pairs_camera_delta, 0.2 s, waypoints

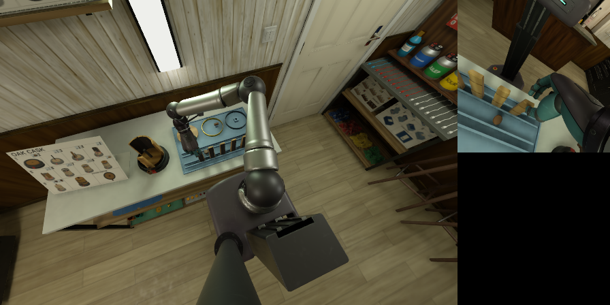R -167 -14 829, 9 40 91, 35 85 -40, 24, tips 15 28 125, 24 66 126, 6 66 126, -10 40 66, -21 39 60. Base. Camera 919, 0 -43 -90

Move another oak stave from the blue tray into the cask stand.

position x=-1 y=+7 z=+19 rotation rx=+0.0 ry=-0.2 rz=-0.5 grip=-6 thumb thumb_x=+0 thumb_y=+6 thumb_z=+0 index index_x=+0 index_y=-6 index_z=+0 middle middle_x=+0 middle_y=-6 middle_z=+0 ring ring_x=+0 ring_y=+0 ring_z=+0 little little_x=+0 little_y=+0 little_z=+1
